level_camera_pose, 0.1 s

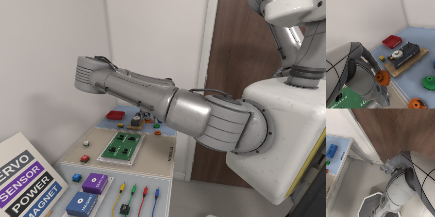R 555 146 691, -64 67 -39, 7 55 83, 104, tips 9 -10 133, 25 112 135, 7 113 135, -11 113 131. L -71 431 729, -12 96 25, 90 21 -37, 20, tips 16 -25 122, 17 -75 123, 7 -48 70, -11 -46 62. Base. Camera 534, 1 44 90, 100 -3 0
R639536423436567461507555583104t500500500i500500500m500500500r500500500 L482608432488596525590521463020t500500500i500500500m500500500r500500500 B500500500

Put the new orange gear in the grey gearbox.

R639537423 L475608444489597521591519462005t500495499i500505499
